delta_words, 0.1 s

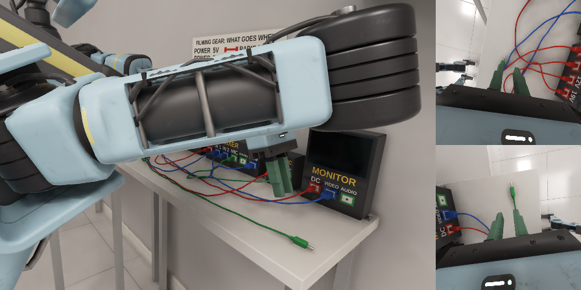R 144 217 507, 27 93 -25, -69 0 -73, 22. L -234 218 923, -24 93 27, 74 0 67, 22. Base. Camera 309, 1 25 97, 100 -5 0

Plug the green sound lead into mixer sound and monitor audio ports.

R right 16 down 23 near 34 cw 5 L right 2 down 23 near 19 ccw 6 B500500500
